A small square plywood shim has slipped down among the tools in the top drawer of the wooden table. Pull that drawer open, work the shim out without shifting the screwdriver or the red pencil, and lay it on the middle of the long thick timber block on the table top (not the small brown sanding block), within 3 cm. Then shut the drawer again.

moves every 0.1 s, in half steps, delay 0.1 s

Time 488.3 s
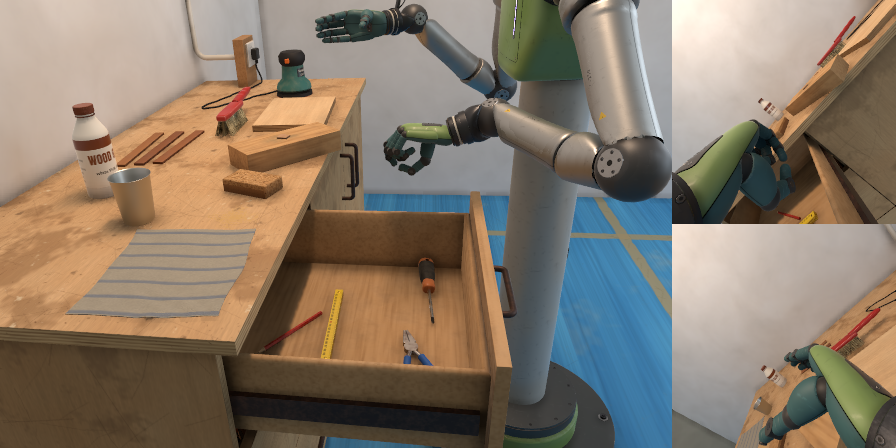C527 R502539590449503414414497550096t515488623i521606624m504606625r487607622l472604602e613593635 L531604509443582497579554471000t518465607i519447608m506457574r490460566l479461560e605566419

L597508451504506502500t500496500
L599512454504506499500t500496500
L600516456505504497500t500495500
L597524458507504496500t500499499
L592536459506504494500t500498498i500503499m500500498r500500498l500500499
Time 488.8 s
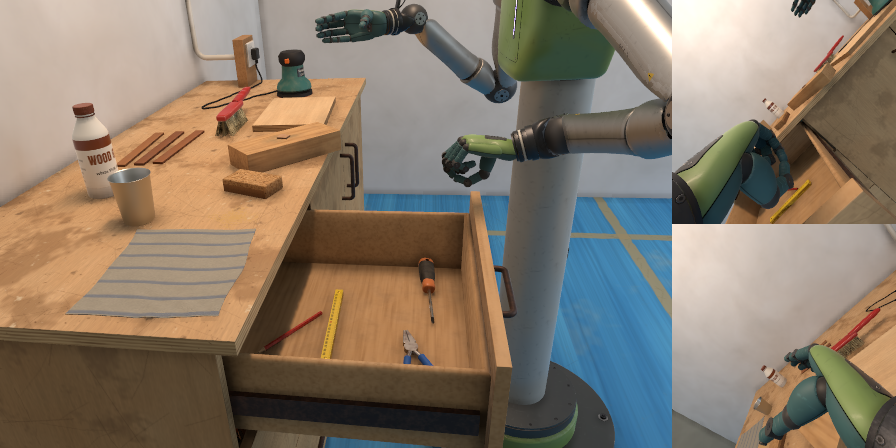C527 R502539590449503414414497550096t515488623i521606624m504606625r487607622l472604602e613593635 L556607497443582503577555469000t518461607i519448608m506457574r490460566l479461560e611548409

L584548460506504494500m500500497r500500497l500500498e501472490
L574564459506504494500m500500497r500500497l500500497
L556576458507504493500m500500497r500500497
L537588462507504493500m500500497r500499498l501499498
L514594467507504493500r500499498
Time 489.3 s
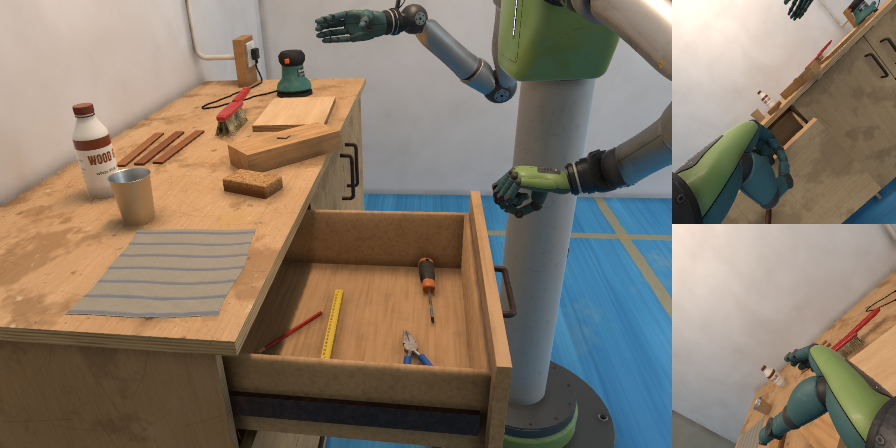C527 R502539590449503414414497550096t515488623i521606624m504606625r487607622l472604602e613593635 L578624485448585512579553470000t517461606i519449608m506456570r490460562l479461557e613543407

L494592473505502492500l500499499
L477580476505500492500
L467562486
L458540494502500496500
L446518502501500497500
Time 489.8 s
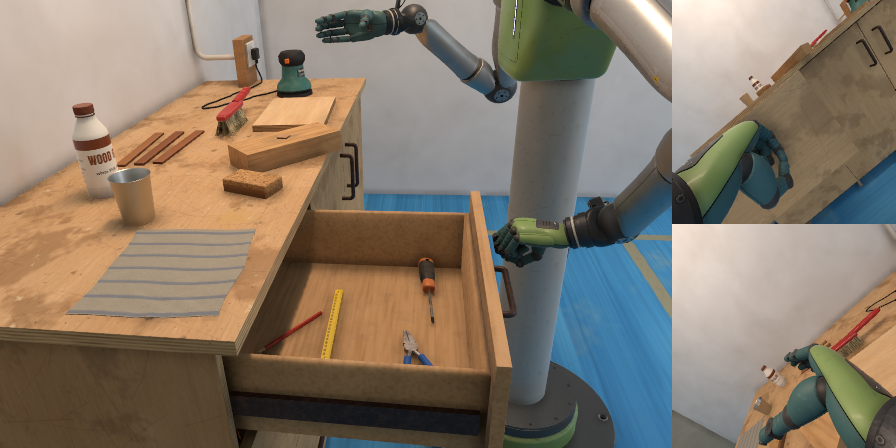C527 R502539590449503414414497551096t515488623i521606624m504606625r487607622l472604602e613593635 L576644480452586516581551471000t517461606i519449608m506456569r490459561l478460555e614550410

L433506508
L413500514i500500499
L394500517
L385500518
L381500518
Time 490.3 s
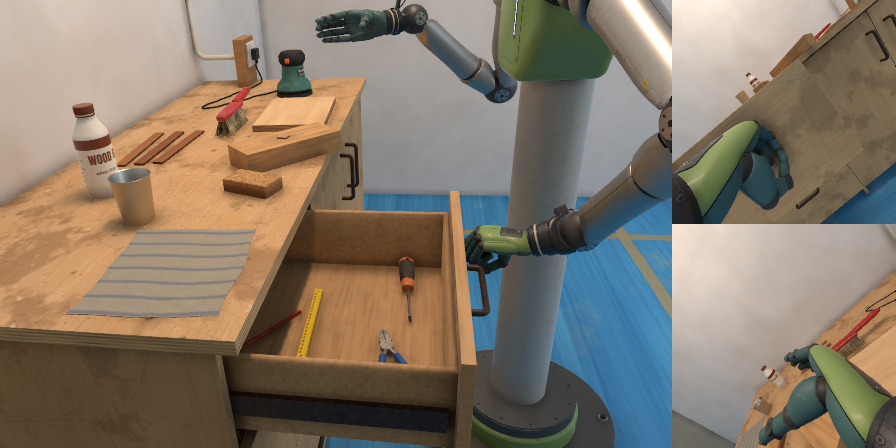C527 R502539590449503414414497551096t515488623i521606624m504606625r487607622l472604602e613593635 L558646482452586517581551471000t517462607i519451607m506457568r490459561l478460555e610553411

L379500519i500499499
L379500519e459530517
L381498518t500498498e455532520
L379498519e455534522
L379498519e454536528
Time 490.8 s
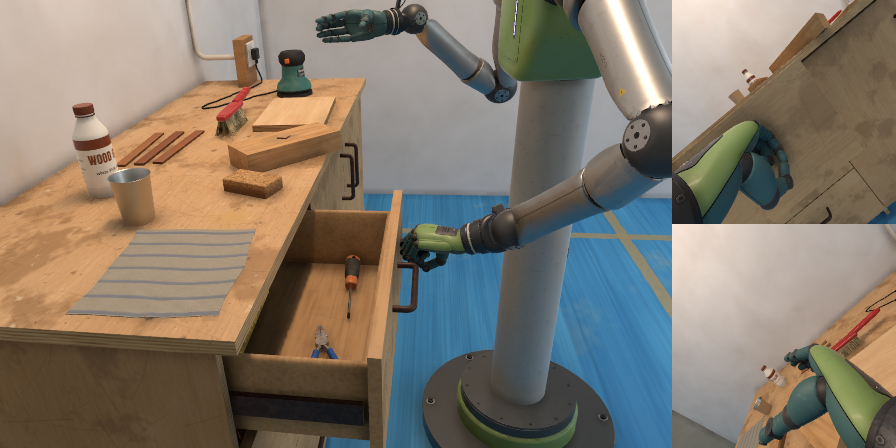C527 R502539590449503414414497551096t515488623i521606624m504606625r487607622l472604602e613593635 L529647487452586517581551471000t517461606i520450607m506457568r490459561l478460555e601561415

L381498518e450534530
L381498518i500498500e445534533
L384498516e439530535
L391498516e439524535
L404498515
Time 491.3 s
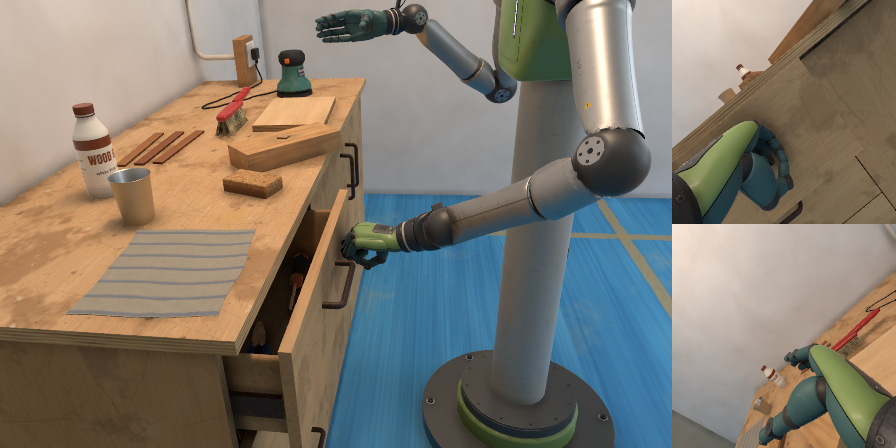C527 R502539590449503414414497551096t515488623i521606624m504606625r487607622l472604602e613593635 L499647492452586518581551471000t517462606i520451607m506457568r490459561l478460555e589570423

L422498513
L439498509t500498499
L458498506
L473498503
Lt500499499
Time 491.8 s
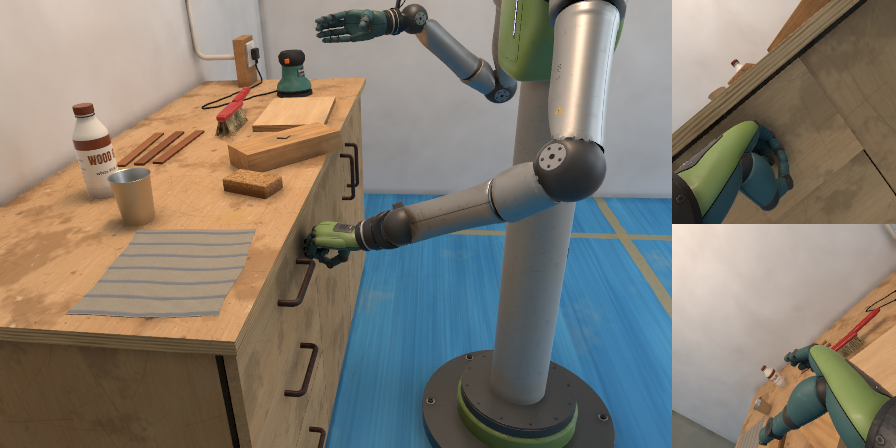C527 R502539590449503414414497551096t515488623i521606624m504606625r487607622l472604602e613593635 L482647495452586518581551471000t517462606i520450606m506457568r490459561l478460555e579574430

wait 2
L490498499
L488498500
L487498502i500497501
L484498501
L484498501
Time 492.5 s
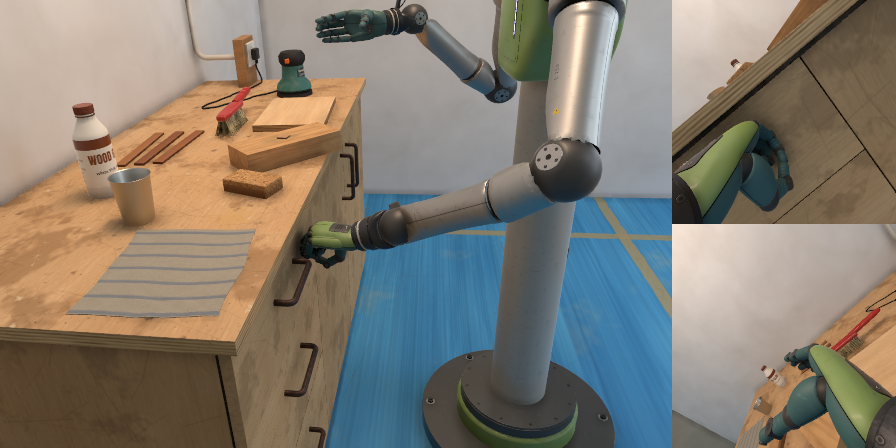C527 R502539590449503414414497551096t515488623i521606624m504606625r487607622l472604602e613593635 L481647495452586518581551471000t517462605i520451606m506457568r490459561l478460555e579575430

L485498503
L483500504
L483500504498498497500
L481500503
L478500503
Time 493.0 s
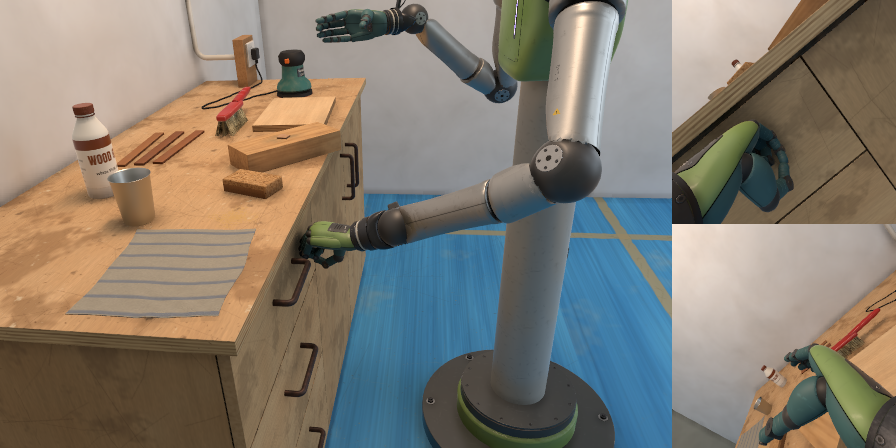C527 R502539590449503414414497551096t515488623i521606624m504606625r487607622l472604602e613593635 L480646495452586517581551472000t517463606i520452606m506457568r490459561l478460555e579575431

L498502501499500498500
hold
hold
hold
L496500501
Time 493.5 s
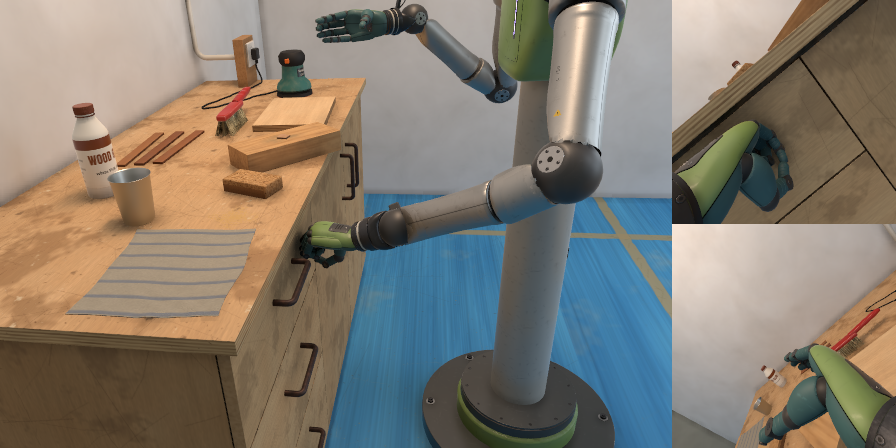C527 R502539590449503414414497551096t515488623i521606624m504606625r487607622l472604602e613593635 L481647495451585518580552471000t517462605i520450607m506457568r490459561l478460555e579576431

hold
L500498500498500497500i500498500
L512496497
L534494494498500497500t501500502i500497503
L561494491t500514514i497484515m500500502r500500502l501501501
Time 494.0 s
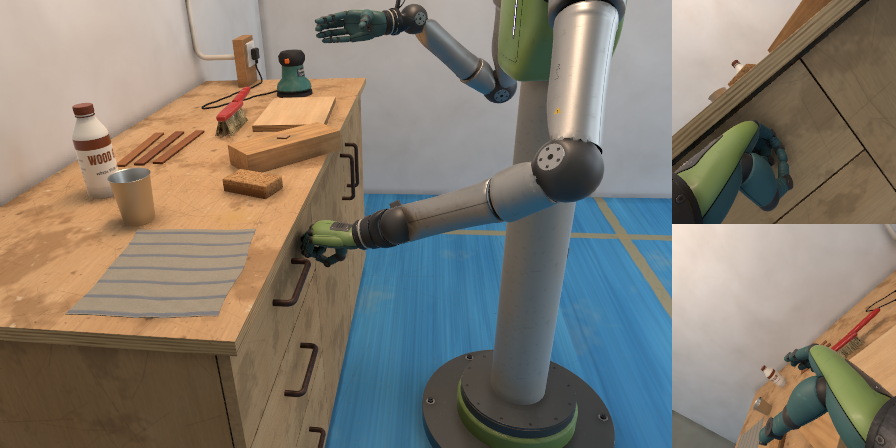C527 R502539590449503414414497551096t515488623i521606624m504606625r487607622l472604602e613593635 L484646494453586517581550471000t517462605i520448607m506457568r490459561l478460555e580573429

L577490486t501540520i495458520m500500505l500500502e541474464
L586488485t499547513i496450510m500500505l500500503e546470460
L585488487t499533503r500500502l500500502e545470466
L572490489t497516497e537474473
L554492491m500500501r500500502l500500501e527478480
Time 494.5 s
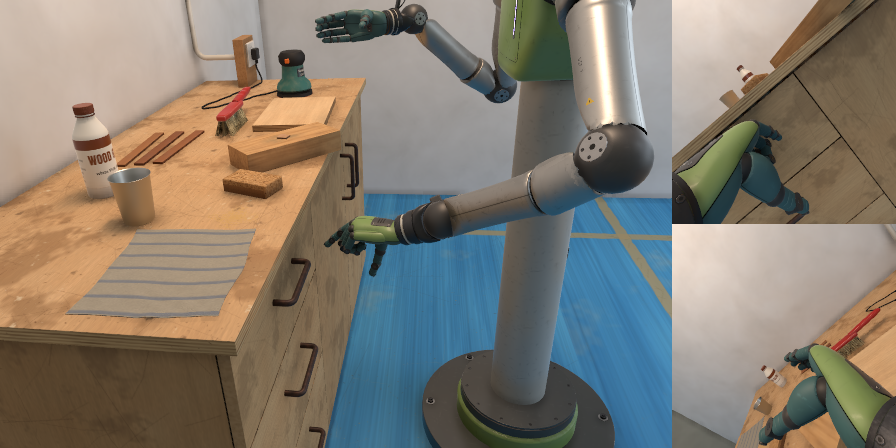C527 R502539590449503414414497550096t515488623i521606624m504606625r487607622l472604602e613593635 L505643491453587516582550471070t516510623i515394624m506457574r490459564l478460558e592566419

L537494495e517484486
L524496496t500501500r500500502l500501501
Lt500500501i500501500r500501501
L502500499
Ll501500500
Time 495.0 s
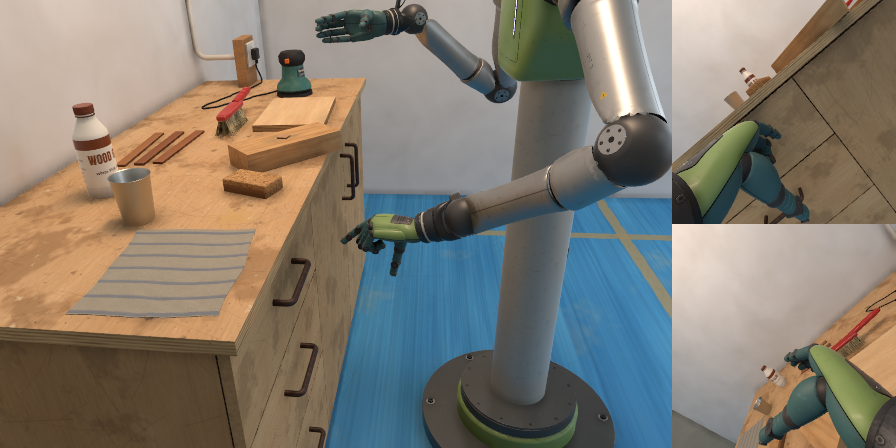C527 R502539590449503414414497551096t515488623i521606624m504606625r487607622l472604602e613593635 L511642490453587516582550471072t515513623i515395623m506457574r490460566l478461560e595564417

hold
hold
hold
hold
hold
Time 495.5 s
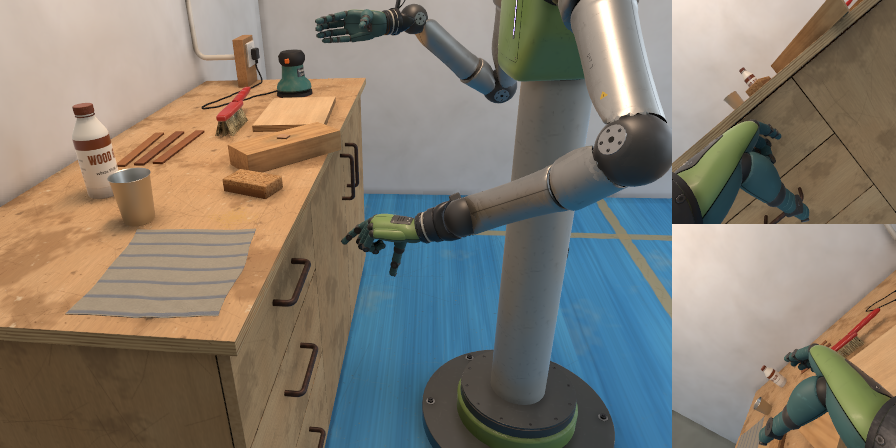C527 R502539590449503414414497551096t515488623i521606624m504606625r487607622l472604602e613593635 L511642490453587516582550471072t515512623i515395623m506457574r490460566l479461559e595564417

hold
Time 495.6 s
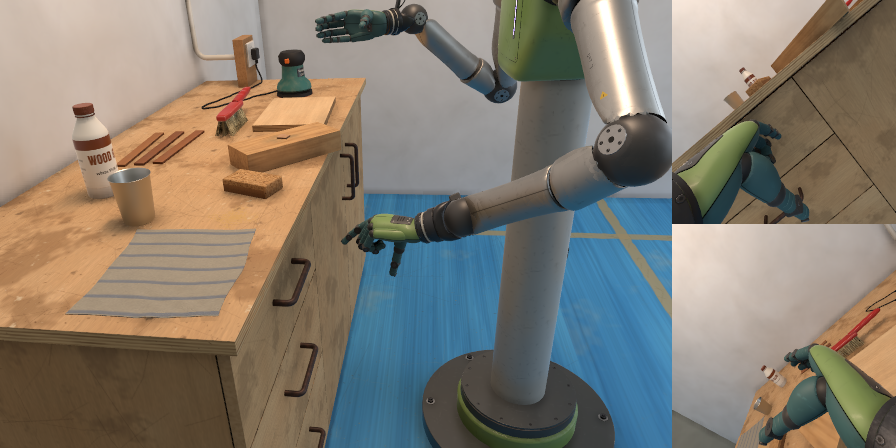C527 R502539590449503414414497551096t515488623i521606624m504606625r487607622l472604602e613593635 L511642490453587516582550471072t515512623i515395623m506457574r490460566l479461559e595564417

hold
hold
hold
hold
hold
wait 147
done
